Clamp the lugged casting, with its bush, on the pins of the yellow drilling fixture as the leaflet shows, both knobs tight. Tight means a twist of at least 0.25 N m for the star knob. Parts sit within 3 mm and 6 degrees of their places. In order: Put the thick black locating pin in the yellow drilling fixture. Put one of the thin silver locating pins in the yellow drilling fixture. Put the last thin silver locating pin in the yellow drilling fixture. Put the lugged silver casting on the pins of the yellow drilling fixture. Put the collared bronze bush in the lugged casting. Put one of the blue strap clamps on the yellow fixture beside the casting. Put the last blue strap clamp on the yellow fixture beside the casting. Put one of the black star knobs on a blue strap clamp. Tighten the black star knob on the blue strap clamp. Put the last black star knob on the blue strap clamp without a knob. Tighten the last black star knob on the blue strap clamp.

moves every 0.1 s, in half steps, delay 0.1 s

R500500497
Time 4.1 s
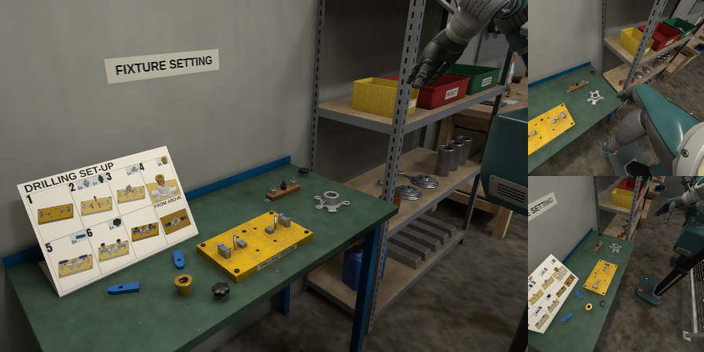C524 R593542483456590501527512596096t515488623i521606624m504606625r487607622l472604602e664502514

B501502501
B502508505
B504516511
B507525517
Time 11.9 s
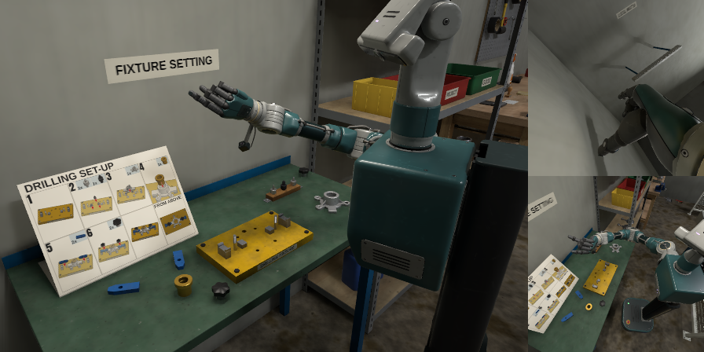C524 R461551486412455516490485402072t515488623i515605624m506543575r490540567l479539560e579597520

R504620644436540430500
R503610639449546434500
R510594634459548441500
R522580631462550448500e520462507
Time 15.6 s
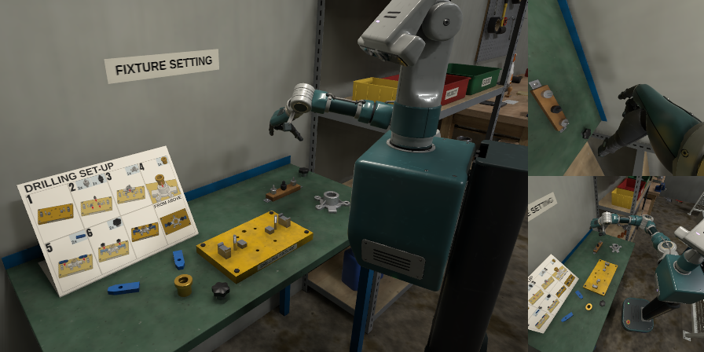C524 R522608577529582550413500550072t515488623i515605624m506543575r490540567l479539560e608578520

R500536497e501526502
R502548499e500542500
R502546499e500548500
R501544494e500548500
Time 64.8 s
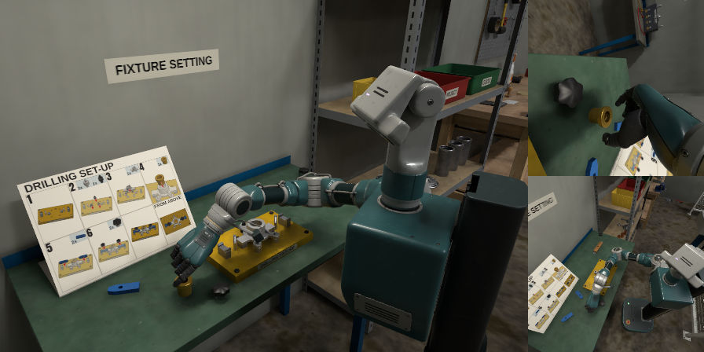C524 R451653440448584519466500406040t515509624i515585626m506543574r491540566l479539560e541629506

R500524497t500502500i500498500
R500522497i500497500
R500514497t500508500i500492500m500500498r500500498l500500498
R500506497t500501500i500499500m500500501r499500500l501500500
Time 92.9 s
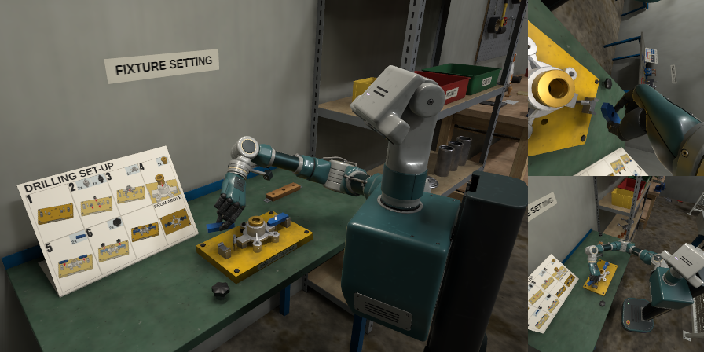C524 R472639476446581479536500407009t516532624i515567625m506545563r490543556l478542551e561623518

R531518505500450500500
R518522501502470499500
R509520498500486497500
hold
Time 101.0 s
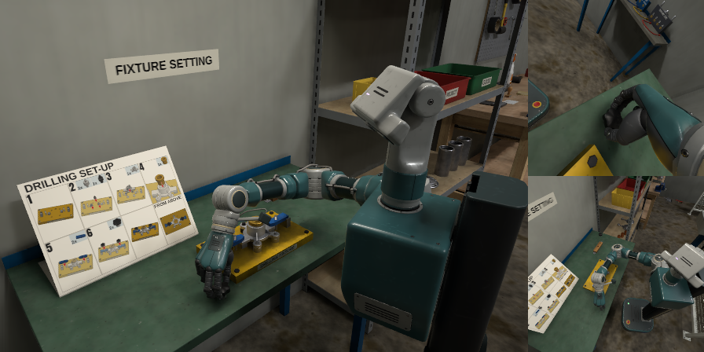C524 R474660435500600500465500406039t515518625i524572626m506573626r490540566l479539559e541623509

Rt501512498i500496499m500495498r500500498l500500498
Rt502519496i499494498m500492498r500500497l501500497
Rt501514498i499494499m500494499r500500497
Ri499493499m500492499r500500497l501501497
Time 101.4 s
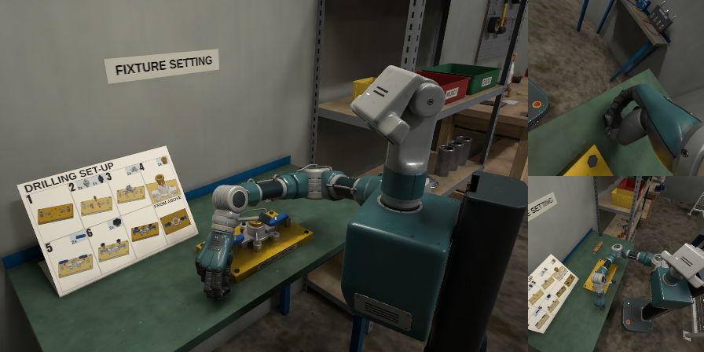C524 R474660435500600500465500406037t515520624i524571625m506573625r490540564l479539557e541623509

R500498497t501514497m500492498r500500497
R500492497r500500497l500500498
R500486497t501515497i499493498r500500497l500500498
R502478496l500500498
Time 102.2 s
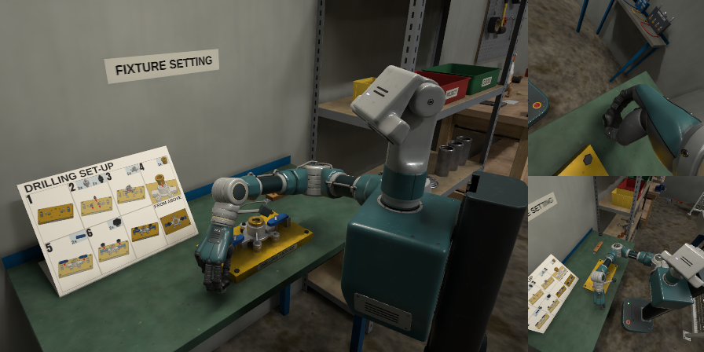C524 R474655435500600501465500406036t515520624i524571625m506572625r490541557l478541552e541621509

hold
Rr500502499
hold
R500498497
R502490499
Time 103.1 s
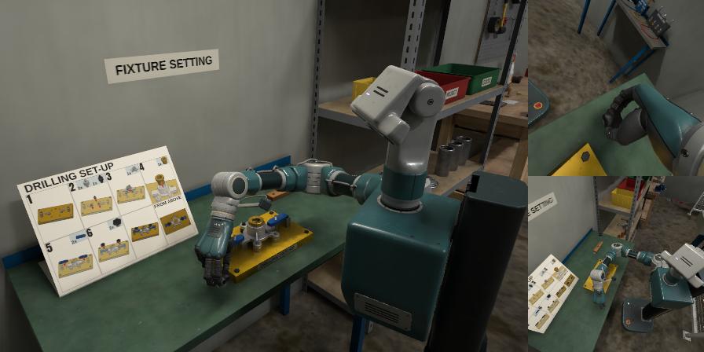C524 R474650436500600500468500405036t515520624i524571625m507572625r490543556l478542551e540618510

R508446551500452503500e498476504
R511458562498446501500e497478502
R512470563500444500500e490482497
R511478562500442500500e485484493
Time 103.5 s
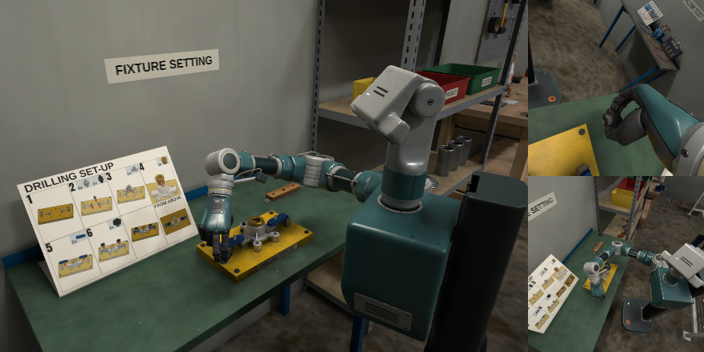C524 R476639446498600500498499400036t515520624i524571625m507572625r490543556l478542551e539613510

R510482560501442502500
R511488562501442502500e484484492
R512490563500442500500e486466495
R511496562500442500500e492450499
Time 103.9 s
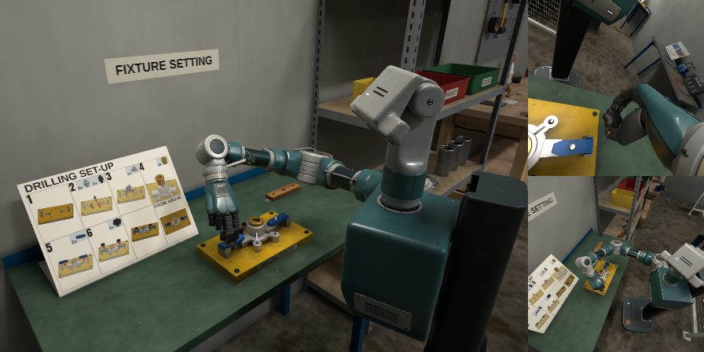C524 R478635460498600498538499408036t515520624i524571625m507572625r490543556l478542551e537610509

R509498563501442502500
R508508558503446500500e493458498
R508520548503454500500
R505522531503472500500
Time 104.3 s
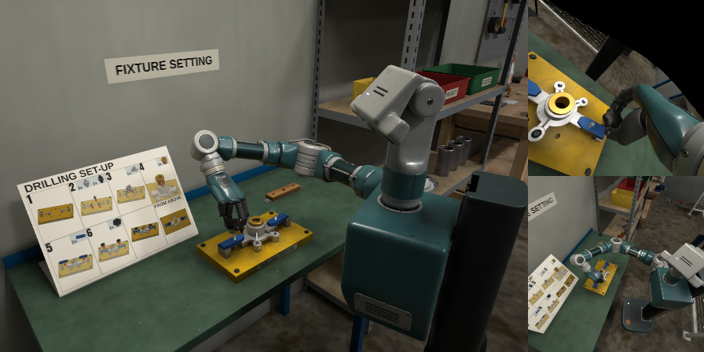C524 R480636473498600497572499431036t515520624i524571625m507572625r490543556l478542551e535602509

R504520512502488499500
R501510502
hold
hold
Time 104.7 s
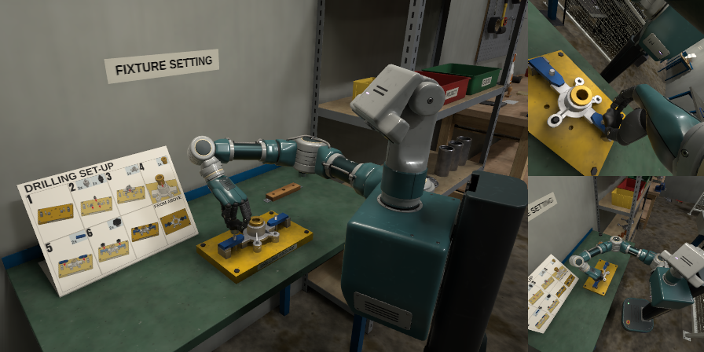C524 R481639478499600497581499441036t515520624i524571625m507572625r490543556l478542551e535600509

hold
R501504494503500500500
R500510493t502519496
R500512493
R499512496
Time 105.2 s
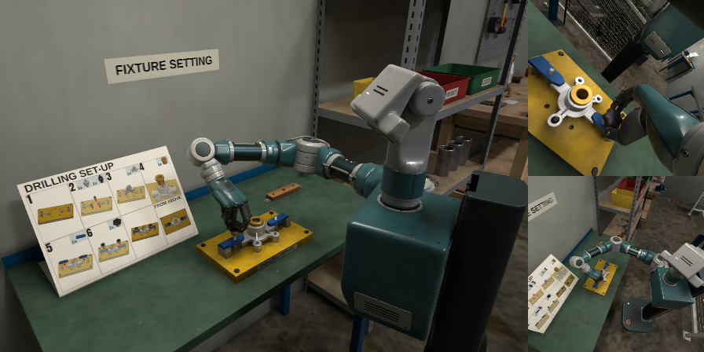C524 R480641477499600498581500441036t515520624i524571625m507572625r490543556l478542551e535600508

R500512497
R500512497
hold
R500502497
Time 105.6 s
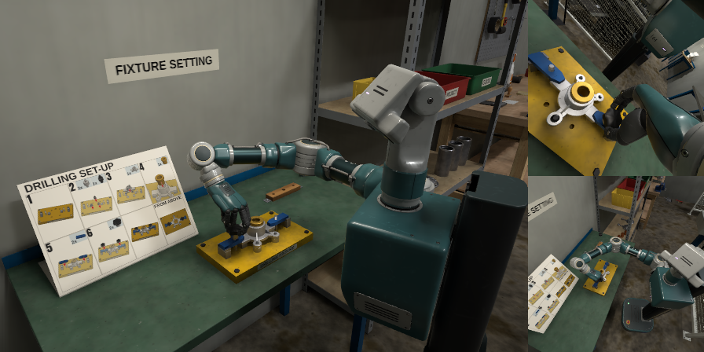C524 R480643477499600498581500441036t516520624i524571625m507572625r490543556l478542551e535602508

hold
hold
R500502497501550502500e531486522
R498502497501600502500t501518496e565486541
R497502500500622500500
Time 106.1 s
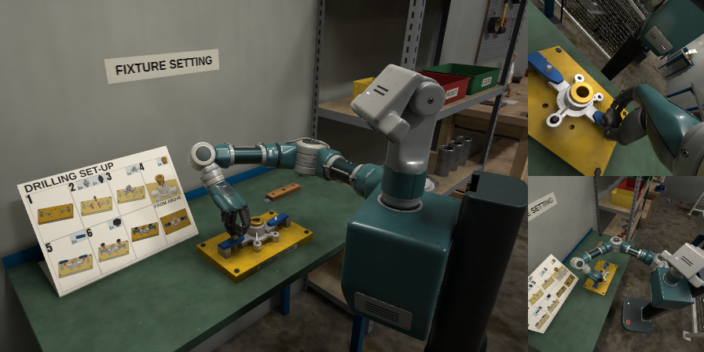C524 R480643477499600499579500439036t517520624i524571625m507572625r490543556l478542551e537601510

R497502500499624498500t500517496i498492498m499491497
R496500501499624498500
R496500501498624501500t500516497
R494500502500616503500m500491497e595490527
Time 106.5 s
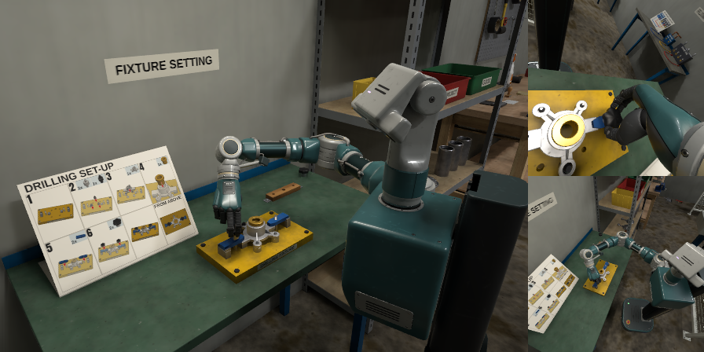C524 R480644477499600501494501400036t517521624i524572625m506572625r490543556l478542551e556601519

R495500504500608503500t499515497
R495500504500602500500
R495500504500596500500
R496500505501590502500e527474503
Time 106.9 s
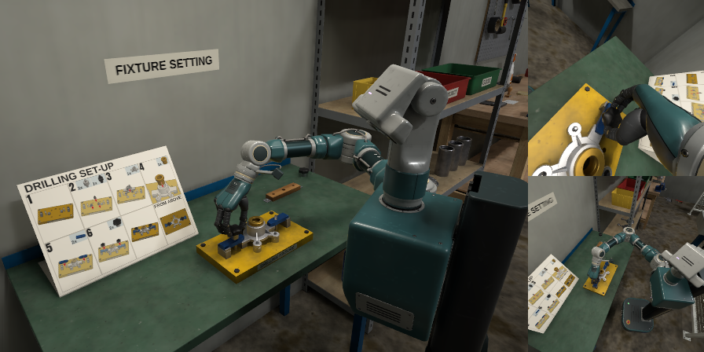C524 R480644477500600502425502434036t518520624i524572625m506571625r490543556l478542551e571598523

R498500504500588503500t497516497e512470499
R498500504501588502500
R499502506501588502500
R499502506502596499500e454482492
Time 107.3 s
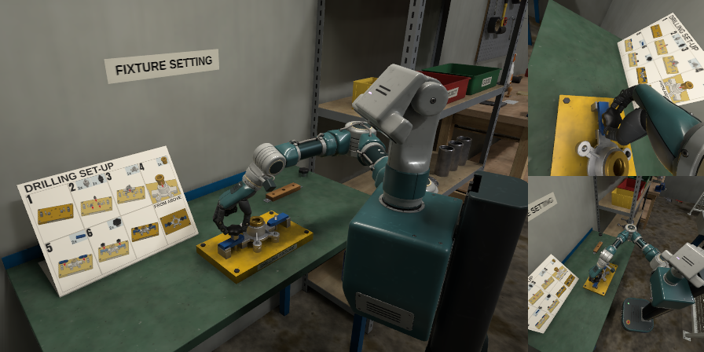C524 R480644477501600501400501491036t518520624i524571625m506571624r490543556l478542551e573593523

R499502506502606499500t496517496i499493499m500493498
R499502506502616499500
R502502506503622500500e398486466
R504502505503624500500e394476454
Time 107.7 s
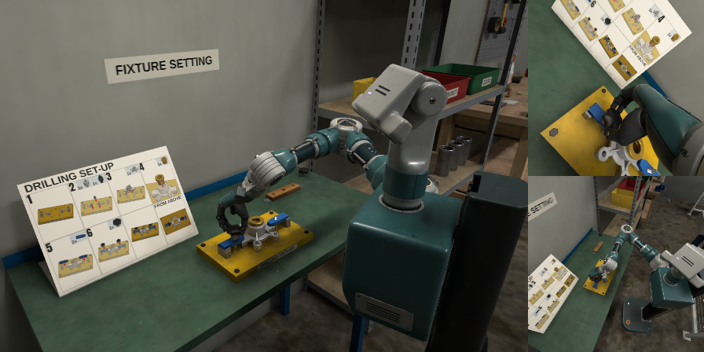C524 R480644477502600500420502560036t516518624i524570625m506570624r490543556l478542551e559590520

R504502502503624498500e400444442
R506500501503590498500t500518497i499496500m500495499e433438450
R506500501503542498500
Rt503518497
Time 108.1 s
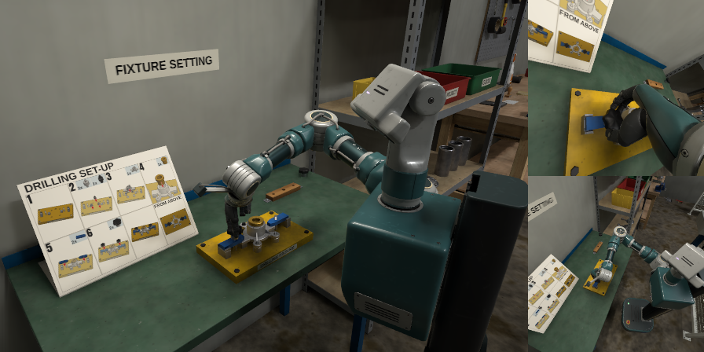C524 R480644478501600499486501599036t512518624i524569625m506570624r490543556l478542551e541581510

R505500504502502499500
R504502502t502516497
Rt500508499i499498499m500498499
Rt499500500i500501500m500501500e502488499
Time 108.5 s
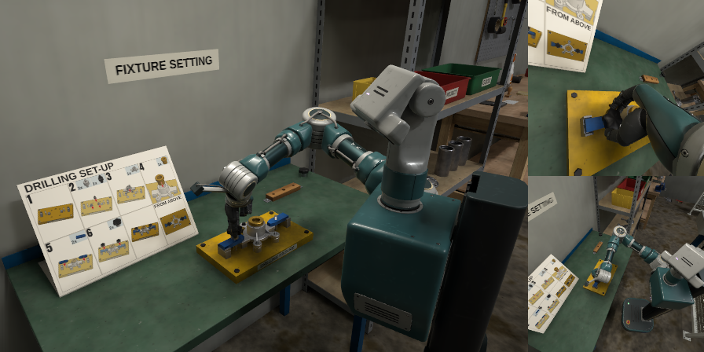C524 R480643478501600499491501600037t515518624i524569626m506570625r490543556l478542551e540579509

R500500497500498500500t499499500m500502500
R497498490500496503500t499499500i500502500m500503500e500478493
R498496487500466503500t499499500i500503500m500503500e518482504
R500496490501422502500t499497500i500504500m500504500e556492528
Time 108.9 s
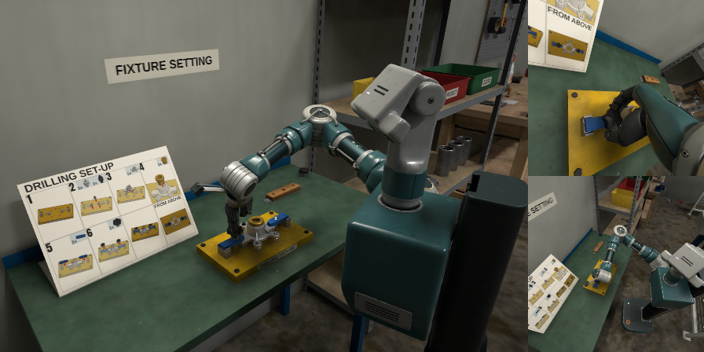C524 R480644478501600499490501599041t514516625i524571626m506572625r490543556l478542551e540577508

R504498495501392502500t500493500i500512500m500509500r500500503l500499501e590516551
R503498498498384501500t501496500i500510500m500509500r500499504l501498505
R503498498498384501500i499506500m500505501r500498507l500499504
R503498498501388502500t501501500r499499504l500499503e601528535
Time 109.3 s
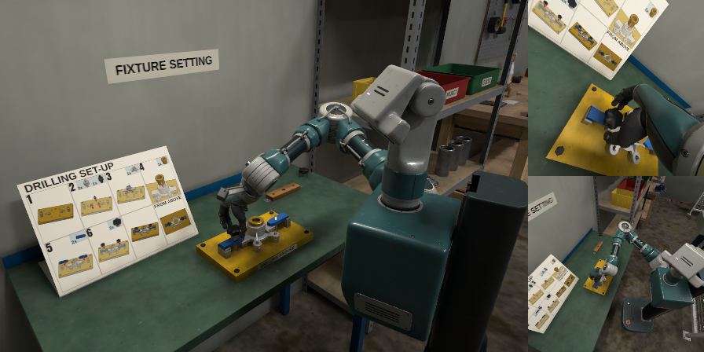C524 R480643476501600499430501571055t514511625i524581626m506581625r490542558l478540553e555578516

R503498498500396503500m500499500r499501503l500500502
R500498500500408503500r500500502
R500498500500416503500r500500502l500500502e544516510
R500498500498420501500
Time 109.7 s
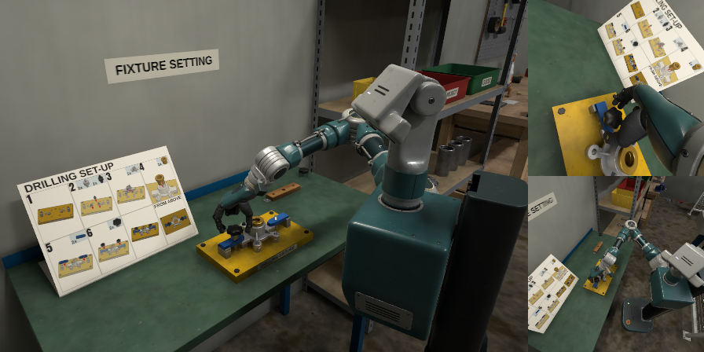C524 R481643476501600500400501504055t515512625i523582626m506582625r490542563l478540556e572583521

R500498500498422501500r500499501l500500502
R500498500498422501500r500499501e495544506
R500498500498416501500l501500501e480574507
R502500499500406500500r500500501e456588500
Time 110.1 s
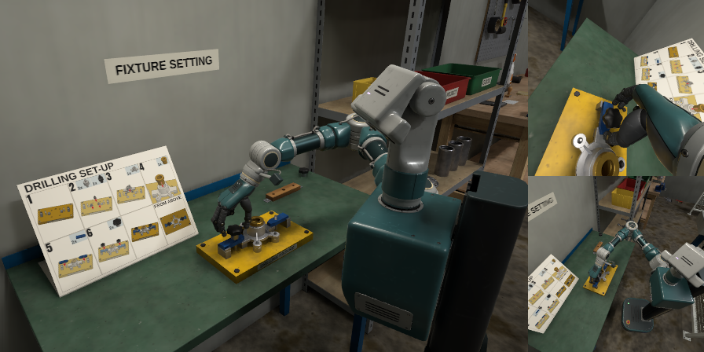C524 R481643477501600501414501449055t515512625i523582626m506582625r490541565l478540559e574588522

R502502499500396500500r500500501l501499501
R500500497500388500500
R499498498501382502500t500504500i500497500m500496500
R499500498501380502500t500505500i500495500m500495500
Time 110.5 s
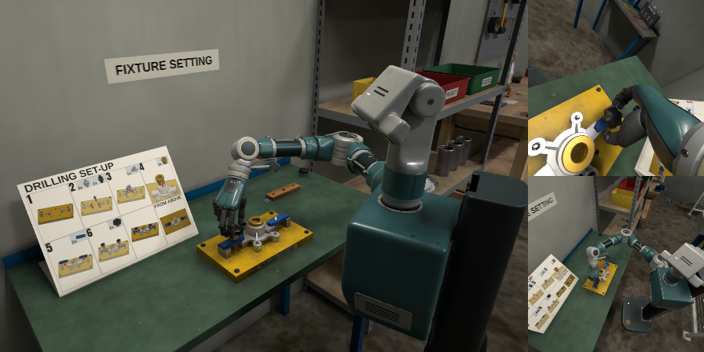C524 R481643477500600500470501405055t515512625i523582626m506582625r490540566l479539560e562601521

R500500497502380499500m500495500e395494456
R500500497502380499500t500504500i500495500m500495500e403476452
R499498498503394500500t500504500i500495500m500495500
R499498498504436499500t500504500i500495500m500495500
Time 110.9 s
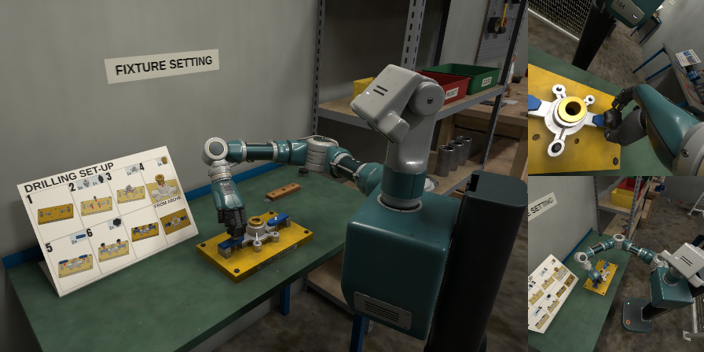C524 R480643477499600499553500415045t515517625i523577626m506576625r490540566l479539560e542601513

Rt500504500i500494500m500500501
Rt500501500i500498500m500499500
Rt501507499i500496499m500496499r500500499l500501499
R500500500500514500500t501511498i500495499m500493498r500500497l501500497
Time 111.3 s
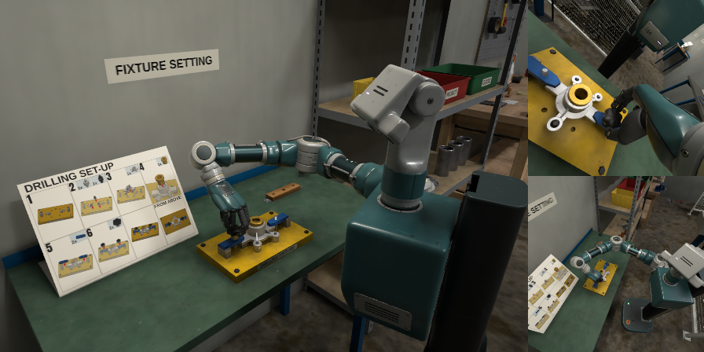C524 R480643478500600500574500433040t515519625i523573626m506574626r490540566l479539560e536600509

R502500499500558500500t501512498i500494499
R503498498502600499500t501512497i499493498m500492497r500500497l501500497
R503498498500620500500t502513497i499492498m499491497r500500497l501500497
R502498496500624500500
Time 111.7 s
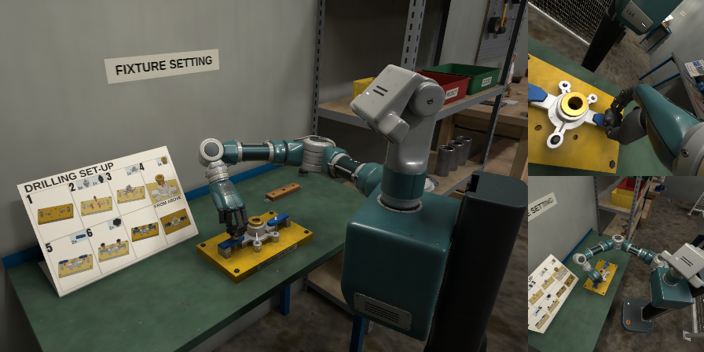C524 R480643478500600501545501410037t514521624i524573626m507574626r490540563l479539557e543602514

R500498497500624500500r500500497l500500498
R500498497500622500500r500500497l500500498
R500498497498612501500
R500498497500604503500r500501497l500501498
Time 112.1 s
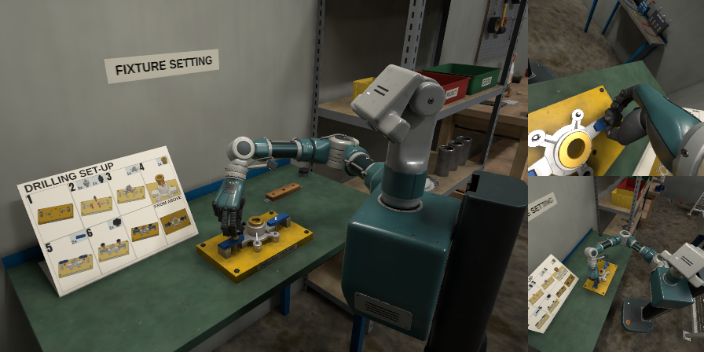C524 R481644477501600501459502409036t515521624i524573625m506573625r490540560l479539554e564603521

R500498497501594502500
R500498497501582502500e536414501
R500498497500576500500e515326479
R500498497500576500500t501512498i499494499m500493498r499501499l500501499e500348473
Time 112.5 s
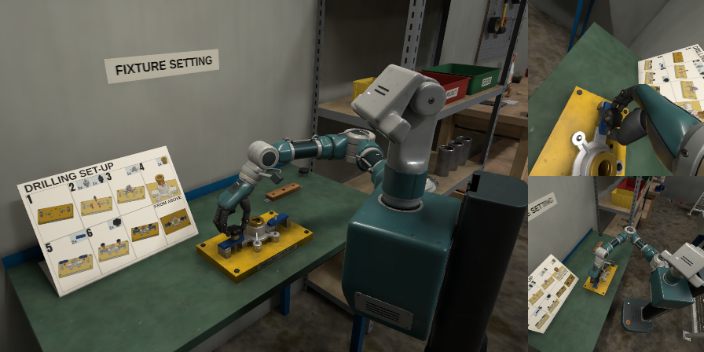C524 R480644477501600501411501454037t515521624i524572625m506573625r490541557l479540552e574595523

R502498499500582500500t501511498i499496499m500495498
R500498497501580502500t501510499m500495499r500501499
R500498497500578500500t501510498r500502499l500501500e461478487
R498498497500590500500
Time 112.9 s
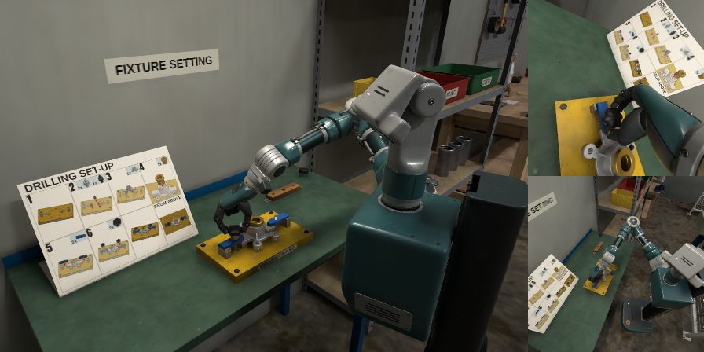C524 R480644476501600500400501506037t515521624i524572625m506573625r490542556l478541551e572574519

R498500497500602500500t501509498e417472469
R496500495500612500500t501510498
R498500497500618500500t502512498i499495499m500494498e394476447
R498500497500622500500t502514497i499494499m500493498
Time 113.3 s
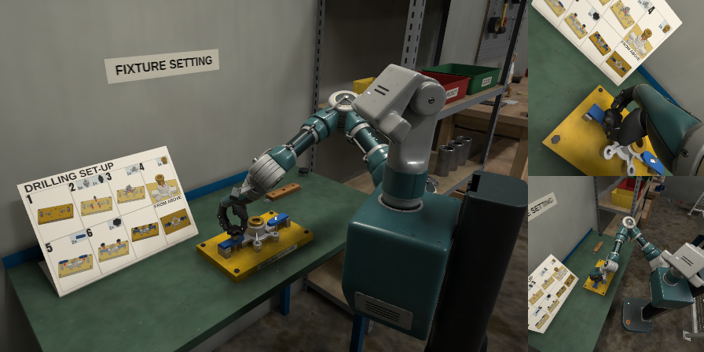C524 R480643477500600499428501570037t515520624i524572625m506573625r490543556l478542551e556569513

R498500497502620499500t502513498i499495500m500494499e406496443
R499500496500582497500t501505500i500498500m500498500
R499498496499530498500t501500500i500501500m500501500
R502500496499468498500t501498500i500501500
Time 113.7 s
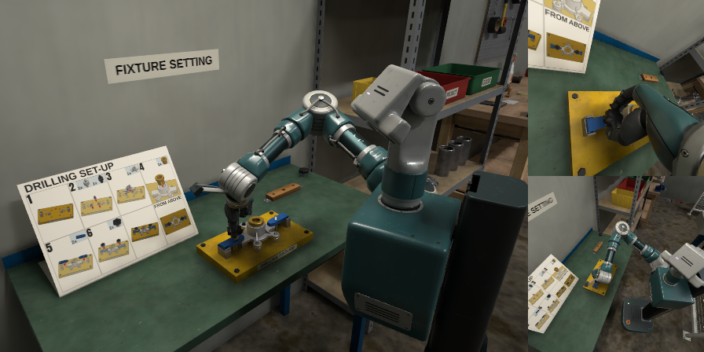C524 R479643477500600500497500600037t513521624i523572625m506573625r490543556l478542551e538567502

R502500496499416498500t501498500i500502500m500501500e557498537
R504500495500388500500t500497500i500503500m500502500
R505498496500380500500t500495500i500505500m500505500e604516557
R505500496500380500500t500494500i500507500m500507500r500499502l500500503
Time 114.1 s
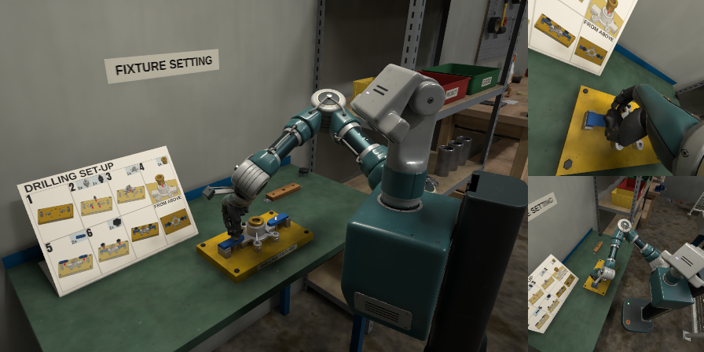C524 R479643477500600500452501588042t514518624i523574625m506575625r490543556l478542551e548567509

R503498498500380500500t501495500r500498506l501498505e608526545
R502498499498394501500r500498504l501497505e589514529
R502498499498412501500i500502500r500498506l501498504
R500500497498422501500r500499505l500500503
